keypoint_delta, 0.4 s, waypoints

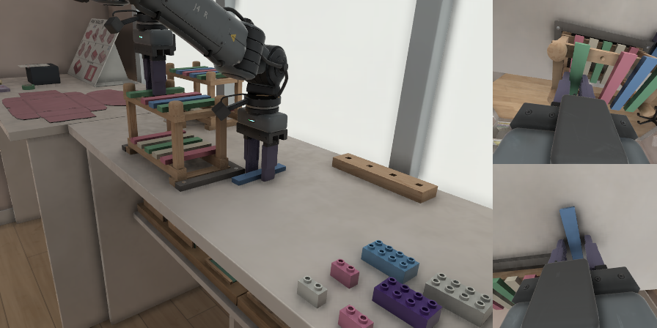R 34 296 721, 0 100 0, 64 0 -76, 38. L -195 159 849, 0 100 0, 61 0 -79, 21. Base. Camera 308, 1 36 93, 100 -2 0

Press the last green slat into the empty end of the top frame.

R500499500525501471476501529 L500501500509500488490500512 B500500500
